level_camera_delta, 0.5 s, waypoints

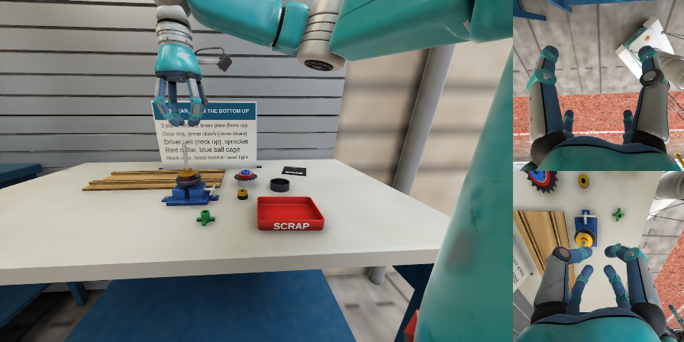R -147 12 371, 0 100 -1, -64 0 -77, 28, tips 0 -21 123, 21 0 123, 0 21 123, -21 0 123. L -456 85 4, 0 100 0, 70 0 72, 126, tips 0 73 123, 73 0 123, 0 -73 123, -73 0 123. Base. Head -46 18. Camera 216, 0 32 95, 100 0 0

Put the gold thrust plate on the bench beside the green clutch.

R474551538501500500501t500500500i500500500m500500500r500500500 L500500500 B500500500
